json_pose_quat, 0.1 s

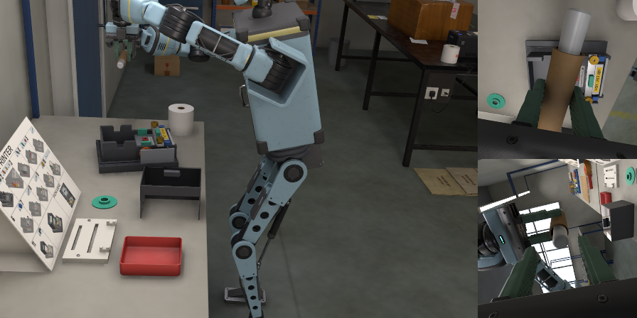R 540 -122 354, 0 100 0, 0 0 -100, 50. L 537 -4 354, 0 0 -100, -100 1 0, 30. Base. Camera 269 2025 959, -8 -90 -44, -100 5 7
{"right": {"position": [0.540, -0.122, 0.354], "rotation": [0.707, -0.707, -0.001, 0.001], "gripper": 0.050}, "left": {"position": [0.537, -0.004, 0.354], "rotation": [0.001, 0.705, -0.709, -0.002], "gripper": 0.030}, "base": [0.000, 0.000, 0.000]}

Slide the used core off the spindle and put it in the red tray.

{"right": {"position": [0.540, -0.122, 0.353], "rotation": [0.706, -0.708, -0.002, 0.002]}, "left": {"position": [0.538, -0.004, 0.354], "gripper": 0.028}}
